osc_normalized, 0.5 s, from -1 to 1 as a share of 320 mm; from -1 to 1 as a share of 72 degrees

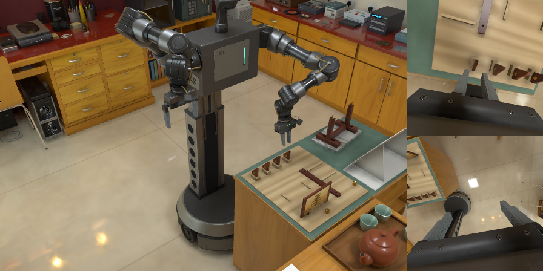R 421 -472 543, 0 0 -100, 0 -100 0, 110. L 396 158 126, 21 0 -98, 0 -100 0, 28. Base. Camera 1447 -1068 1332, -67 45 -59, 58 82 -3

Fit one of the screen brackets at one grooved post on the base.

[0.000, 0.000, 0.000, 0.000, 0.000, 0.000, -1.00, 0.000, 0.000, -0.008, 0.000, 0.000, 0.000, 0.49, 0.000, 0.000, 0.000]
